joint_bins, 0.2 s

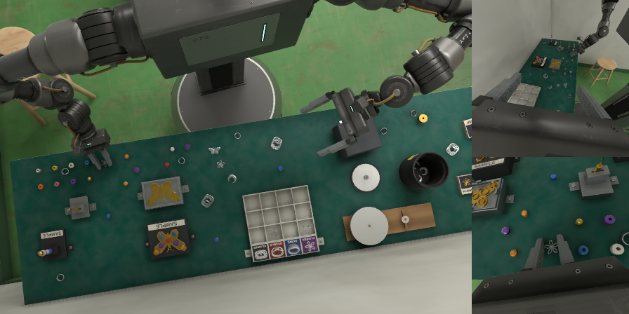R joints -19 77 -72 114 48 -21 -121, 244 -475 16, 68 3 -73, 4 -100 0, 26. L joints 52 70 -51 144 -39 7 -114, 362 154 365, 14 -89 -44, -97 -4 -22, 110. Torso joints 842. Base. Camera 476 -79 1354, -10 3 -99, 26 97 0

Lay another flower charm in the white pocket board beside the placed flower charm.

127 132 128 134 130 126 127 49 128 128 128 128 128 128 128 255 128 128 128 128
